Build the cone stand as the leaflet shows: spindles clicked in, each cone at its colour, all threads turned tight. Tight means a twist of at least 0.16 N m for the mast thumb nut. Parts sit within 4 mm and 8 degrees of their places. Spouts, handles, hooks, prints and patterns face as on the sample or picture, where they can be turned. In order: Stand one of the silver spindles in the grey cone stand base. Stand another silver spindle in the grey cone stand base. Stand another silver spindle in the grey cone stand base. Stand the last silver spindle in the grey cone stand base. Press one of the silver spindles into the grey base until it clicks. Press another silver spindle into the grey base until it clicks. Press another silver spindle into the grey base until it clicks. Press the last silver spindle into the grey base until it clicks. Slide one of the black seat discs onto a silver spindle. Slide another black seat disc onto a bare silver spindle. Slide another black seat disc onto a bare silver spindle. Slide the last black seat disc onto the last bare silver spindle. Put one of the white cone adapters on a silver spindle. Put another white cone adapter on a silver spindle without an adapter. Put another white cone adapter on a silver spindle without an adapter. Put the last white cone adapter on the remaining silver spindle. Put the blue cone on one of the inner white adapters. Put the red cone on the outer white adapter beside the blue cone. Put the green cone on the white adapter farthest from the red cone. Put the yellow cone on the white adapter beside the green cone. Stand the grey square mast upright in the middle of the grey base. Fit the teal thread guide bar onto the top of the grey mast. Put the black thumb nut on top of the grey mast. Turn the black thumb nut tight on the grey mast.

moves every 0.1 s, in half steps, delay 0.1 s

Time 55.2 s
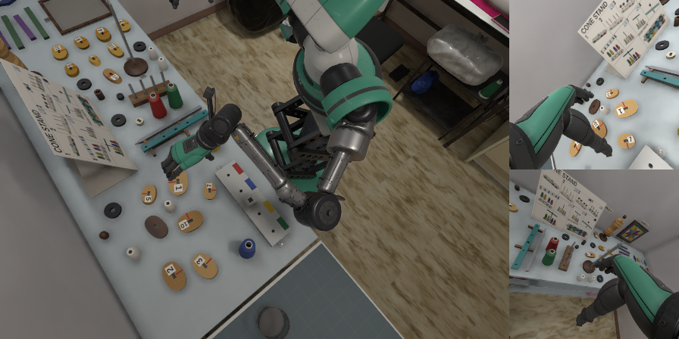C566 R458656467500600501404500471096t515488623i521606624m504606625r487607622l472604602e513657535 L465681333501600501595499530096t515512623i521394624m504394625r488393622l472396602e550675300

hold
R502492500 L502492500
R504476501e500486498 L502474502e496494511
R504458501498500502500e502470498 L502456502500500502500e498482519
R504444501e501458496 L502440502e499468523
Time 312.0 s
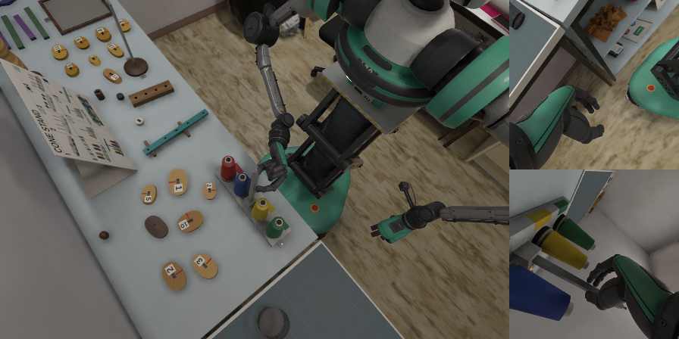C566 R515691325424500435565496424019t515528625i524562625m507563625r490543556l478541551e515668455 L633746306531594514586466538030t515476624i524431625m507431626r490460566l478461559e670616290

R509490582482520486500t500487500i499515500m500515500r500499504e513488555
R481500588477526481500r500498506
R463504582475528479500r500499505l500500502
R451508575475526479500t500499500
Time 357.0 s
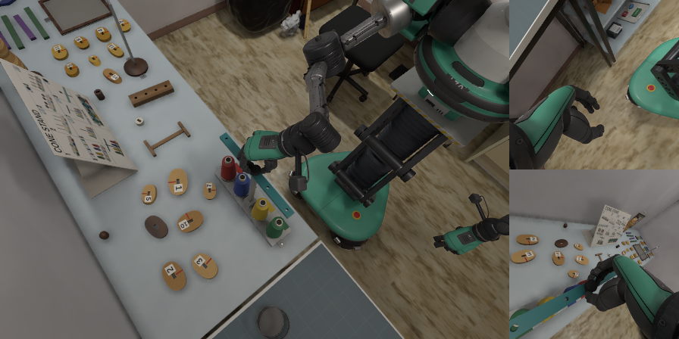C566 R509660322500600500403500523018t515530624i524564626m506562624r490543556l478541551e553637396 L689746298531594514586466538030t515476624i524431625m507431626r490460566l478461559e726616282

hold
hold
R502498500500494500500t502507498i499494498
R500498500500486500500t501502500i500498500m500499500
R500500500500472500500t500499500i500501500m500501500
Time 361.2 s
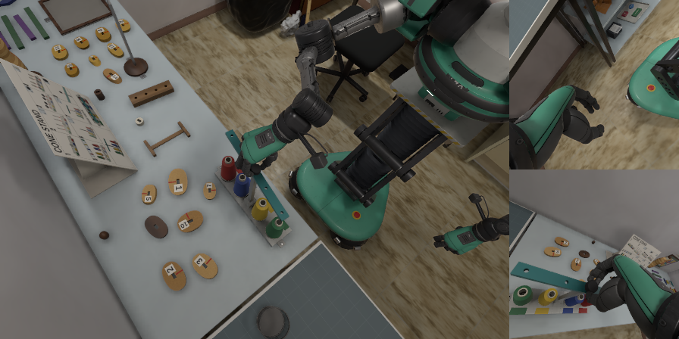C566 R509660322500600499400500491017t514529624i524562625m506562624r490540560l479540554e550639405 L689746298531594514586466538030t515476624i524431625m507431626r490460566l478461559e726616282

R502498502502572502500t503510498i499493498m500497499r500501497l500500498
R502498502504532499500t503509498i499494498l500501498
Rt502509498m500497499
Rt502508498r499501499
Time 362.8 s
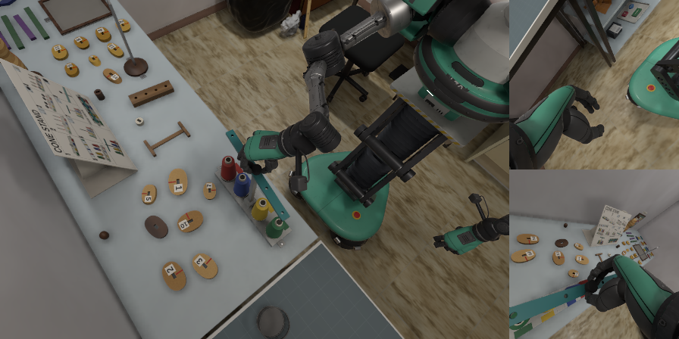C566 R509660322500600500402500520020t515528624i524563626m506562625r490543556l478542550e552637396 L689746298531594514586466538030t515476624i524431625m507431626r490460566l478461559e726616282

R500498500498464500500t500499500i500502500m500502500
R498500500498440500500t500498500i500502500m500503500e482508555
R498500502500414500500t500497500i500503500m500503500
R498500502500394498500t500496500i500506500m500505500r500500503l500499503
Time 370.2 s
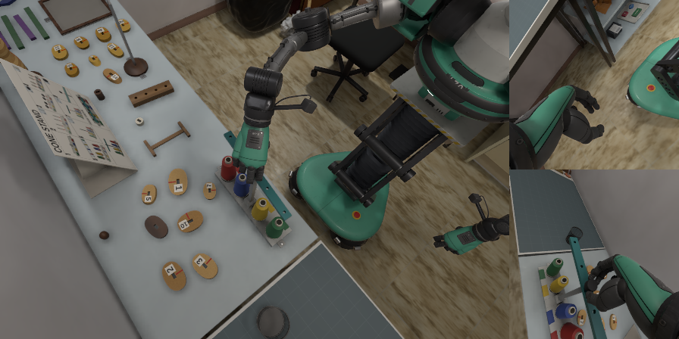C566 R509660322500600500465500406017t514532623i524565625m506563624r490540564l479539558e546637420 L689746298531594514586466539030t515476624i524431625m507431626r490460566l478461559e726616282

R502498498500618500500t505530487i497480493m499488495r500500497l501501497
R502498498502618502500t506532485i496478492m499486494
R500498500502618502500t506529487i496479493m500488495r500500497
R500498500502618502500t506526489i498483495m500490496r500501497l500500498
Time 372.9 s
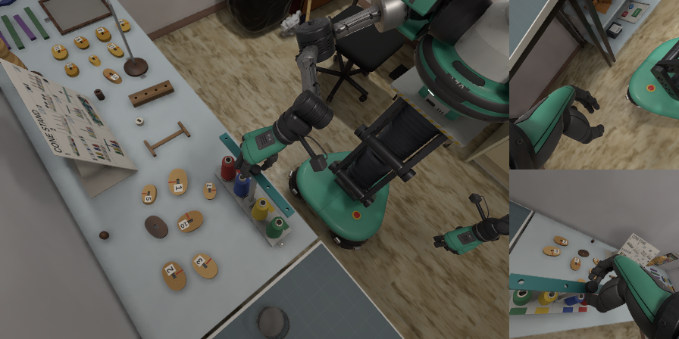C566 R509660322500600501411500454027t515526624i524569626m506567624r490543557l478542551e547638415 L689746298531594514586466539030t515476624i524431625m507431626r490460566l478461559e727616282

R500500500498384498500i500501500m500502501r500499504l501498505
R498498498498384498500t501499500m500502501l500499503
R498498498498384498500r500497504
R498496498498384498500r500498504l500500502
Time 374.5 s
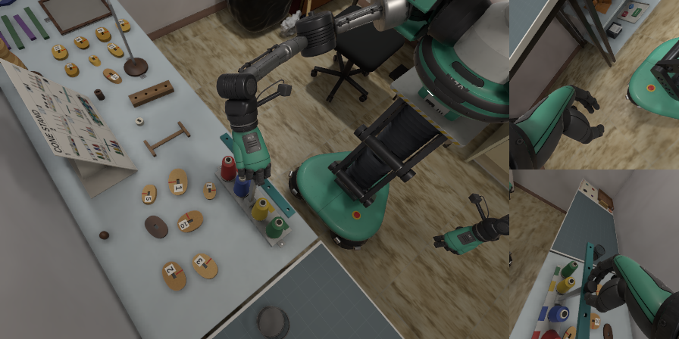C566 R509660322500600500530500405022t515527624i524564626m506564626r490540566l479539560e546632410 L689746298531594514586466538030t515476624i524431625m507431626r490460566l478461559e726616282

R500500502500596500500t502515496i499492497m500493497r500500498l500500499
R500502500500614500500t504528490i497485495m500487494r500500497l501500497
R502500500500618500500t504528489m500487493
R502500500500618500500t503525491m499487495r500500497
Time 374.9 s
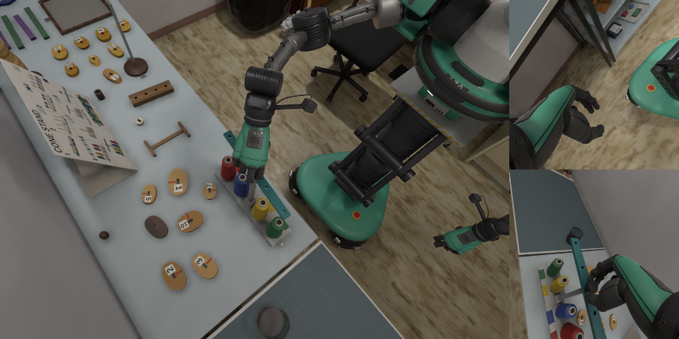C566 R509660322500600500465500406017t515530624i524562625m506562625r490540564l479539558e546637420 L689746298531594514586466538030t515476624i524431625m507431626r490460566l478461559e726616282

R502500500500618500500t503522493i498487496m499489496r500500497l501500497e503496469
R502500500502618500500t502518494i499489496m499491496
R500500500502618502500t502515495i499491497m500493497r500500497
R500498500502618502500t502511497i499493498m500495498r500500497l500500498
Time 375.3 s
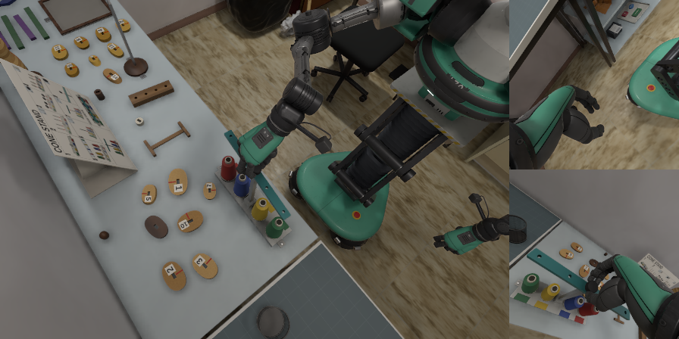C566 R509660322500600499408500461017t515530624i524562625m506562625r490540561l479539555e547637411 L689746298531594514586466538030t515476624i524431625m507431626r490460566l478461559e726616282

R502498500502610502500t502509498i499495499m500496499l500500498
R502498500502574500500t502508498r500501497l500501498
Ri499495499
Rt501507499i499496499m500497499l500501499
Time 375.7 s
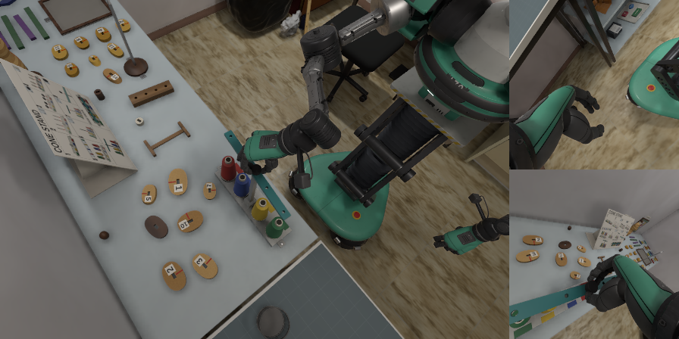C566 R509660322499600499402500522018t515529624i524562626m506562625r490540558l479540552e551635397 L689746298531594514586466538030t515476624i524431625m507431626r490460566l478461559e726616282

R501498504502500500500t501506499r499501499l500501499
Rr499502500l500501500
Rt501505499i499497499m500498499
Rr500500501l500500502
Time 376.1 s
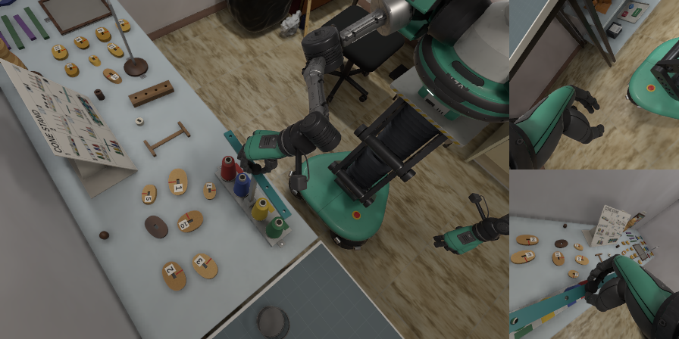C566 R509660322500600500403500523019t515528624i524562626m506563625r490542557l479541552e551635397 L689746298531594514586466538030t515476624i524431625m507431626r490460566l478461559e726616282

R502500500500498500500t501502500i500499500m500499500l500500501
R500500500500492500500t500501500i501500500m500499500r500499499l500500499
R500500500500480500500t500499500i500501500m500501500r500500499l500500499
R498500500500464500500t500498500i500502500m500502500
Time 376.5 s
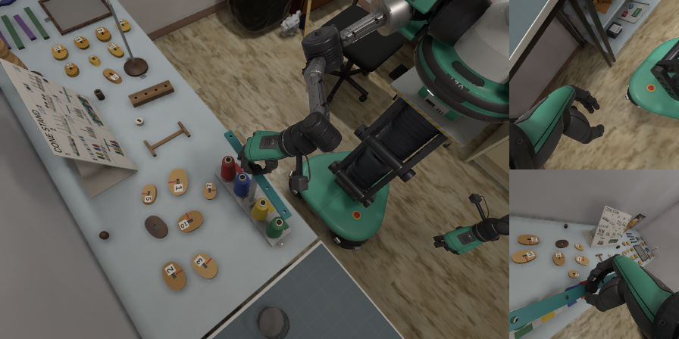C566 R509660322499600500402499519020t515527625i525563626m506563626r490541557l478541552e551635399 L689746298531594514586466538030t515476624i524431625m507431626r490460566l478461559e726616282

R498500500500440498500t500498500i499502500m500503500e480504554
R498500500500414498500t500497500i500503500m500503500
R500500502500394498500t500495500i500507500m500506500r500500502l500500502
R500500502498386498500t500497500i500506500l500500503
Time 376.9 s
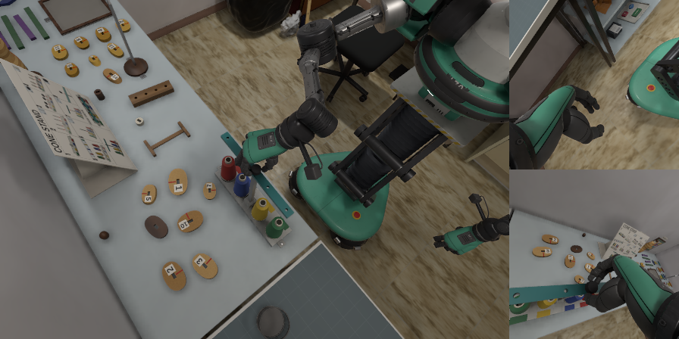C566 R509660322500600501404500472026t515525625i524566626m506566626r490542557l478541552e547637411 L689746298531594514586466538030t515476624i524431625m507431626r490460566l478461559e726616282

R500498500498384498500t500499500r500499506l501499503
R500498498498384498500r500499504l501497504
R498498498498384498500i500500499l501498504
R498498498498384498500r500500502
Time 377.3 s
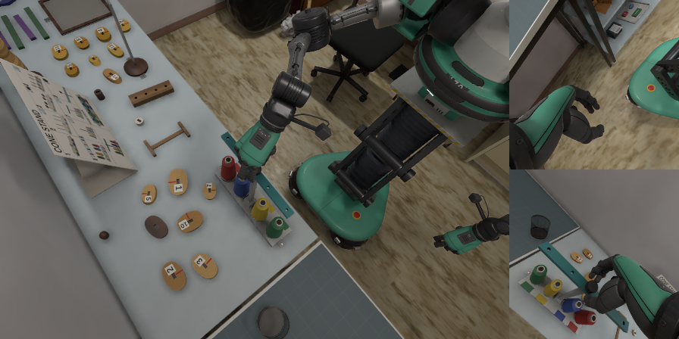C566 R509660322500600501453501412033t515523625i524571626m506571626r490540562l478539556e545636419 L689746298531594514586466538030t515476624i524431625m507431626r490460566l478461559e726616282

R498498498498384498500r500500502
R500496498498384498500r500500502l500500501
R502496498496408499500r500500502l500500501
R503498497496450499500
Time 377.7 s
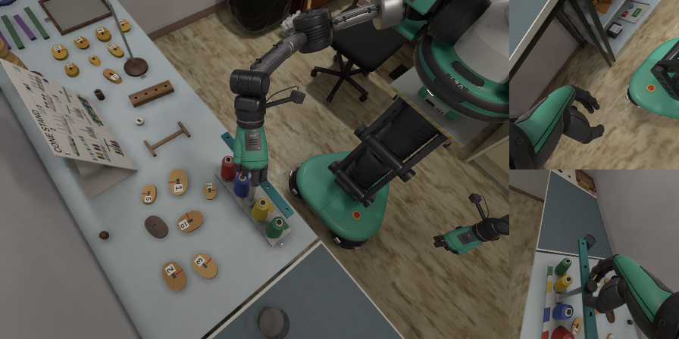C566 R509660322500600501529501404033t515523625i524571625m506571626r490540565l478539558e546630407 L689746298531594514586466538030t515476624i524431625m507431626r490460566l478461559e726616282

hold
hold
R498498502
Rt500504500i500498501m501496500
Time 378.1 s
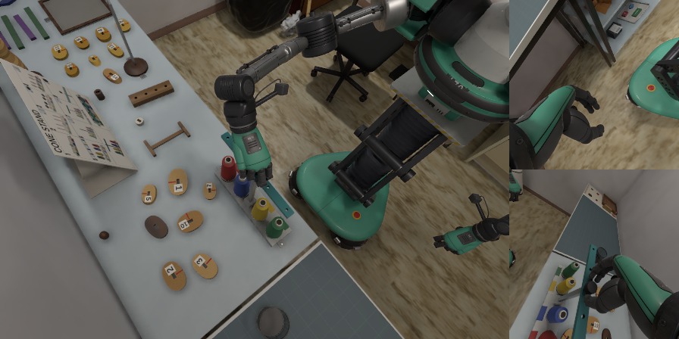C566 R509660322500600499541499409033t515523625i524571625m506571626r490540566l478539559e546629406 L689746298531594514586466538030t515476624i524431625m507431626r490460566l478461559e726616282

R500500500500506500500t500506500i500496501m501494500
R500500500502514500500t500506500i500495500
R500500502502524500500t500505500i500493500m500495500
R500500502500538502500t501510497i499494498m499495498r500500499l501501500e493514541
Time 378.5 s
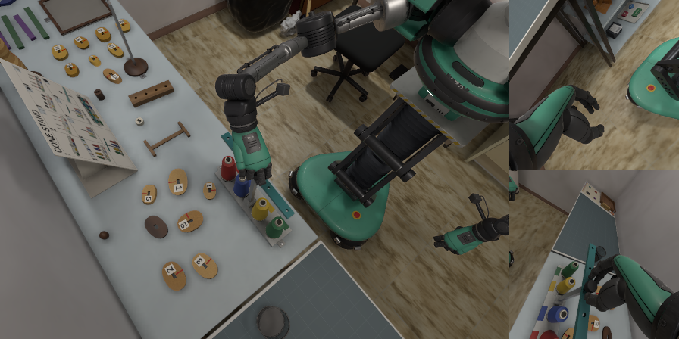C566 R509660322500600500536500407022t515528625i524567626m507565626r490540566l478539559e546631408 L689746298531594514586466538030t515476624i524431625m507431626r490460566l478461559e726616282

R500500502500570502500t502521493i498489497m499490496r500500497l501501498
R500500502502598500500t503523491i498490496m499490495
R502500502500614500500t503520493m500491496r500500497l501500497
R502500500500616500500i499489497r500500497
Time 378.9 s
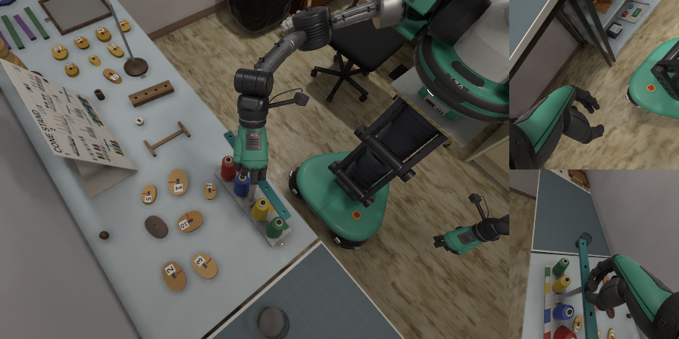C566 R509660322500600501484501401017t515531624i524565625m506563625r490540563l479540557e545635419 L689746298531594514586466538030t515476624i524431625m507431626r490460566l478461559e726616282

R502500500500618500500m500491496l501500498
R502500500500618500500t502520493r500500497l500500498
R502498500500618502500
R502498498502618502500t502517494i498491497m500492497r500501497l500500498
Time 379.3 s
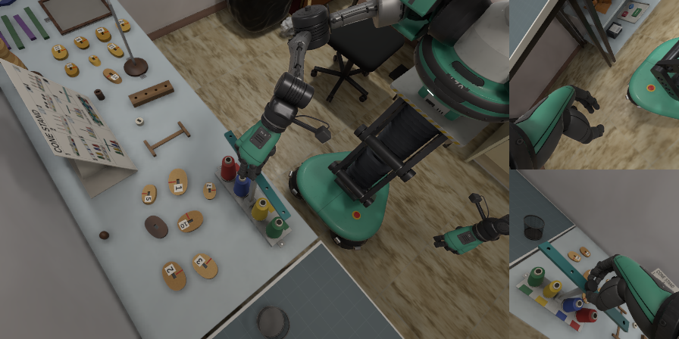C566 R509660322500600499418500443017t515531624i525564625m506563625r490540560l479539555e546636415 L689746298531594514586466538030t515476624i524431625m507431626r490460566l478461559e726616282

R500498500502618500500t502516495l500501498
R502498500502612500500t502515496i498492498m500493498r500501498l500501498
R502498502502574502500r500501498
R502498500504532501500t503515496i498493498l500501499
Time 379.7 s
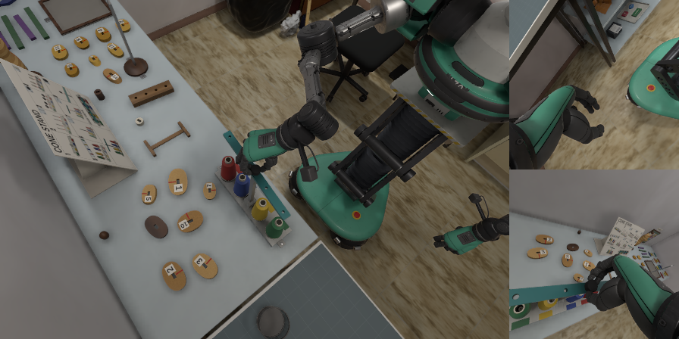C566 R509660322500600499401500517018t514531624i524564625m507563625r490541557l479540552e551635398 L689746298531594514586466538030t515476624i524431625m507431626r490460566l478461559e726616282

Rt502513496m499494498r499501499l500501499
Rt502511497i499494498m499495498r499501499
R500498502t502509497i499495498m500496498l500501499
Rt502509498
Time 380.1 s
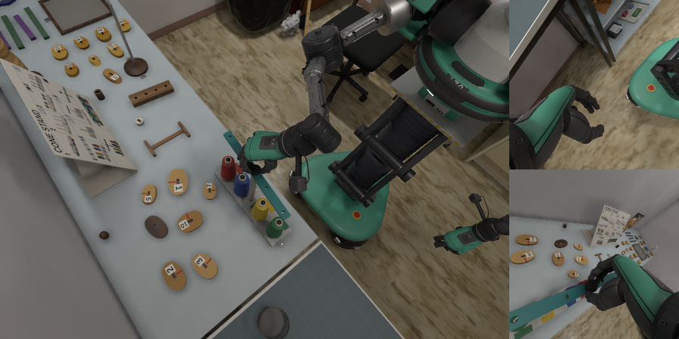C566 R509660322499600500403499523018t515530624i524565625m506563625r490542556l478542551e551634397 L689746298531594514586466538030t515476624i524431625m507431626r490460566l478461559e726616282

Rt501507498i499496499m500497499
R500498500500494500500t500503500i500499500m500499500e494494510
R500498500500486500500t499500500i500501500m499501500l500499501
R498498500500472500500t500499500i500501500m500501500
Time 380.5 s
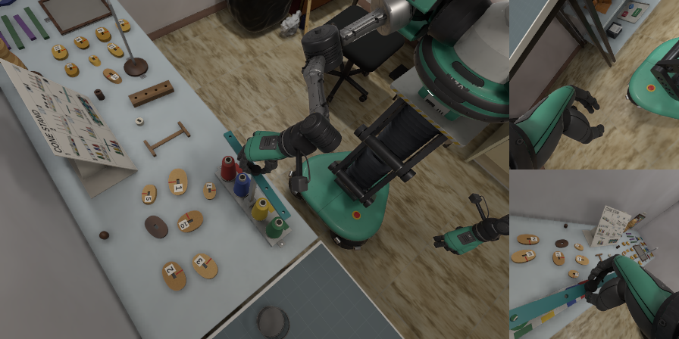C566 R509660322499600500402499519020t515529625i524566625m506564626r490543556l478542551e550633399 L689746298531594514586466538030t515476624i524431625m507431626r490460566l478461559e726616282

R500500500500454498500t500499500i500502500m500502500
R498500500500426498500t500498500i500502500m500503500
R500500500500402498500t500494500i500505500m500506500r500499502l501500501
R500502502498388498500t500495500i500503500l501498503
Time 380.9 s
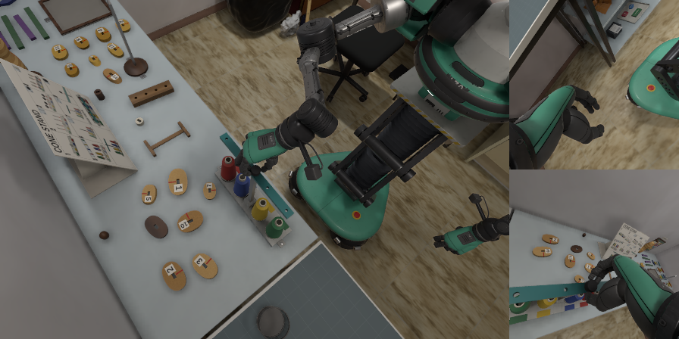C566 R509660322500600501404500472026t515527625i524568625m506567625r490542556l478541552e547635409 L689746298531594514586466538030t515476624i524431625m507431626r490460566l478461559e726616282

R500500502498384498500r500498506l501498503e486500575
R498500502498384498500r500499504l501499506
R498498500498386498500
R500500498498386498500r500500502l501500503
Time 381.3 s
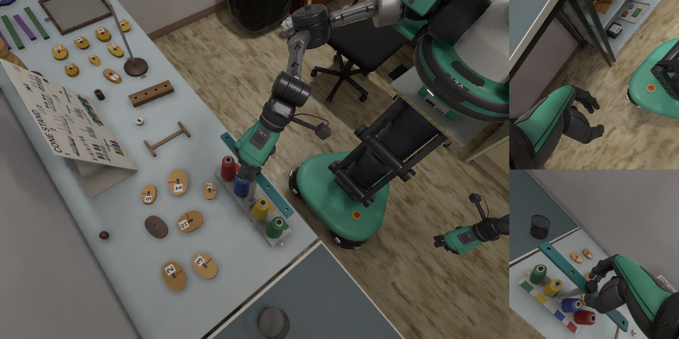C566 R509660322500600501453501412032t515523625i524570625m506571626r490541561l478539557e545635420 L689746298531594514586466538030t515476624i524431625m507431626r490460566l478461559e726616282

R500498498498384498500r500500502l500500502
R500498498498384498500
R500498498498392498500r500500502
R502498498498428498500r500500502
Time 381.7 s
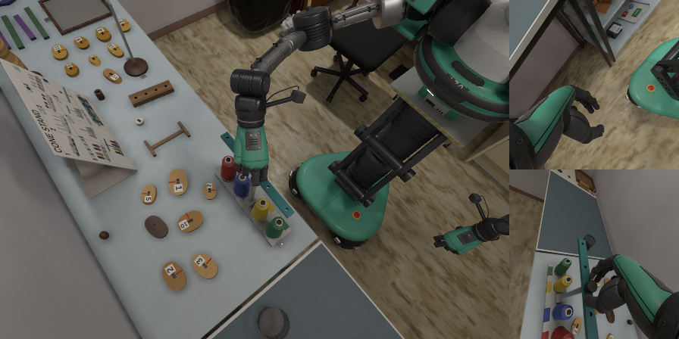C566 R509660322500600500528500404032t515523625i524570625m506571626r490541564l478539559e545631410 L689746298531594514586466538030t515476624i524431625m507431626r490460566l478461559e726616282

Rr500500502
R500500502500494500500r500500502
hold
hold
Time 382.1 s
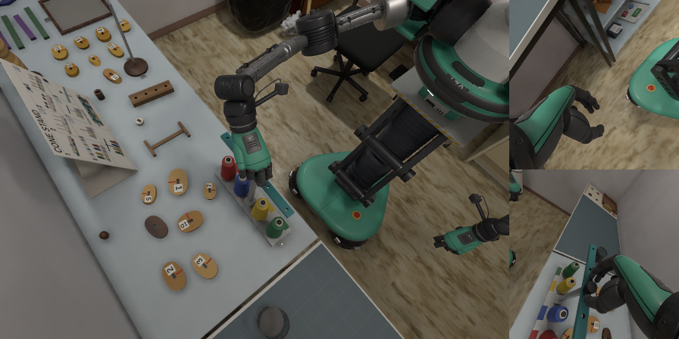C566 R509660322500600500541500409032t515523625i524570625m506571626r490540566l478539559e546629406 L689746298531594514586466538030t515476624i524431625m507431626r490460566l478461559e726616282

R500500500500506500500t500506500i500495500m500494500
R500500500500514500500
R500500500500526502500i500495500
R500500502500540502500t501504499m500498499
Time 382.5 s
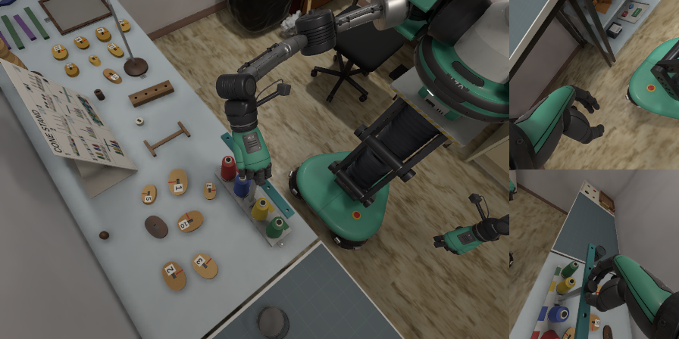C566 R509660322500600500533500406022t515528625i524566625m506565626r490540566l478539559e546630409 L689746298531594514586466538030t515476624i524431625m507431626r490460566l478461559e726616282

R500500502500568500500t502516495i499492498m500492497r500500498l501500499
R498500502502596500500t503524491i498488496m500489495r500500497l501500497
R500500502502614500500t502519494i498490497m500491497e496510554
R502500500500618500500t502520493i498490496m499491496r500500497
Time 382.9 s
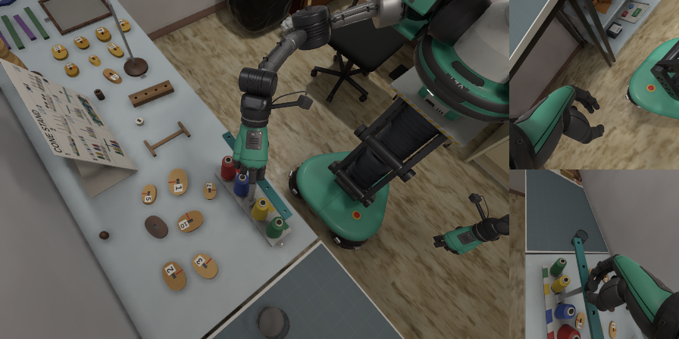C566 R509660322500600501474501403018t515531624i524564625m506564625r490540564l479539557e545634420 L689746298531594514586466538030t515476624i524431625m507431626r490460566l478461559e726616282

R502500500500618502500t502522492i498489496m499490496r500500497l501501498
R502500498500618502500t503523491i498488496m499489495l501501498
R502498498500618500500t503526490i498486496m500488495r500500497l500501498
R500498500500618500500l500500498
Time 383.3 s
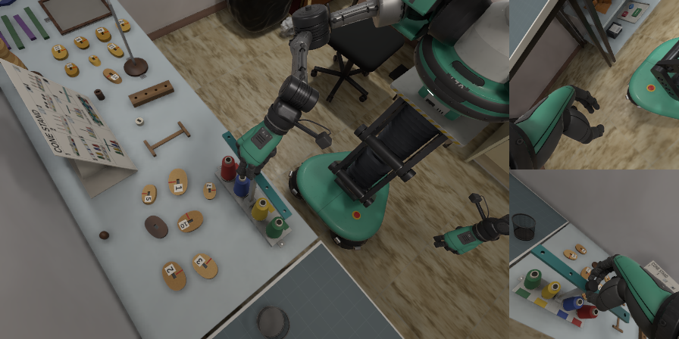C566 R509660322500600500412500452017t515532623i523564625m505563624r490540561l479540555e546635415 L689746298531594514586466539030t515476624i524431625m507431626r490460566l478461559e726616282

R500498500502618502500t503525491r500501497l500500498
R502498500502612502500t503523492i498487496m500489496l500501498
R504498499502574500500t503521492i498489496m500490496r500501498l500501498
R502498502502532500500t502518494i499490497m500491497r500501498
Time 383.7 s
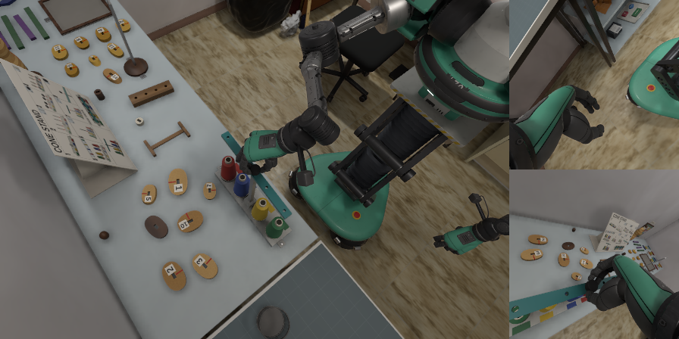C566 R509660322499600499402500520017t514531624i524564625m506563625r490541558l478541552e550634399 L689746298531594514586466538030t515476624i524431625m507431626r490460566l478461559e726616282

Rt502516495i499492497m500492497l500501499e499490494
Rt502515496i499492498r500501499
Rt502514496m500493497r499501499
Rt502513496i499493498
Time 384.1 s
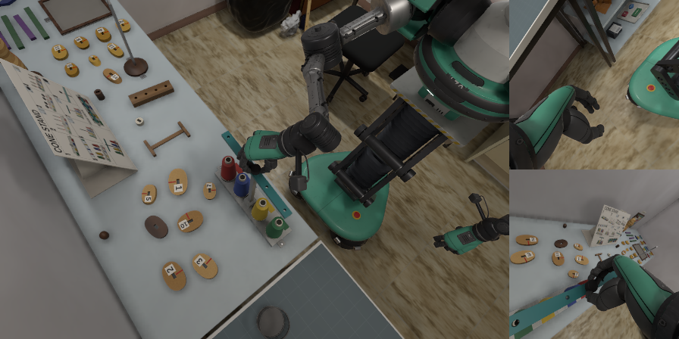C566 R509660322499600500403500523018t514531624i524564625m506563625r490542556l478542551e550633398 L689746298531594514586466538030t515476624i524431625m507431626r490460566l478461559e726616282

Rm500494498
R500498500500496500500t501507498i499496499m500497499
R500498500500490500500t499500500i499500500m499500500r501500500
R500500500500480500500t500499500i500501500m500501500
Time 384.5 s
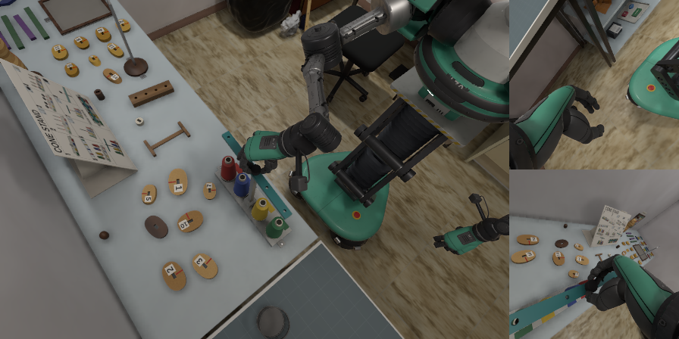C566 R509660322499600500402499520019t515530624i524565625m506564625r490542556l478542551e550633399 L689746298531594514586466538030t515476624i524431625m507431626r490460566l478461559e726616282

R500500500500466500500t500499500i500502500m500502500
R500500500500442498500t500498500i500502500m500502500
R498500500500412498500t500498500i500503500m500503500
R498500502500392498500t500495500i500504500m500505500r499500503l501498502e479506587
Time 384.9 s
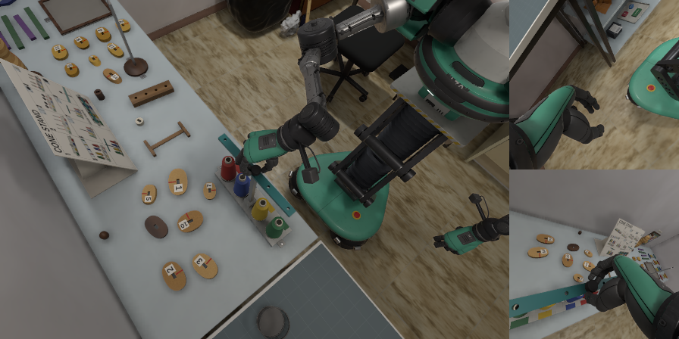C566 R509660322500600500402500481024t515528624i524567625m506566625r491542556l478542551e547635408 L689746298531594514586466538030t515476624i524431625m507431626r490460566l478461559e726616282

R498500502500386498500r500499504l500499503
R500500502498386498500r500497505l501498505
R500500500498384498500r500499506l500499503
R500498498498384498500
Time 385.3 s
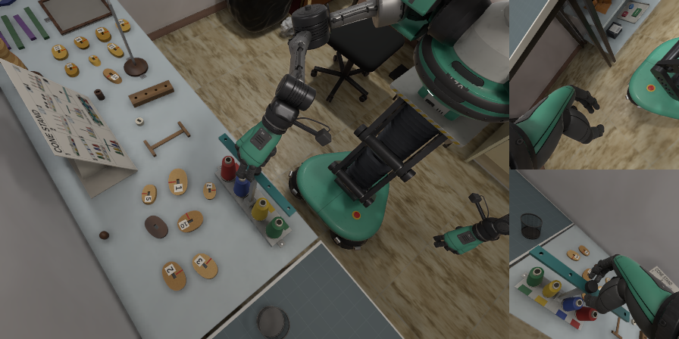C566 R509660322500600501444501417032t515524624i524570625m506571625r490540562l479540556e545635420 L689746298531594514586466538030t515476624i524431625m507431626r490460566l478461559e726616282

R498498498498384498500r500501503l500500502
R500498498498384498500r500500502
R498498498498384498500
R502496498496408499500r500499501l500500502
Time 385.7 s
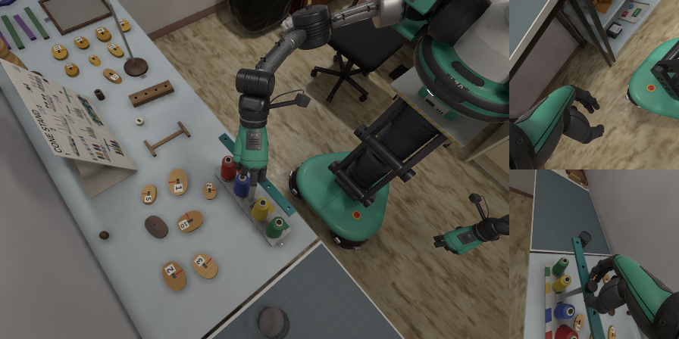C566 R509660322500600501521501402032t515524624i524570625m506571625r490541565l478540557e545631412 L689746298531594514586466538030t515476624i524431625m507431626r490460566l478461559e726616282

R502498498498450498500
hold
Rl501499501
R500498502
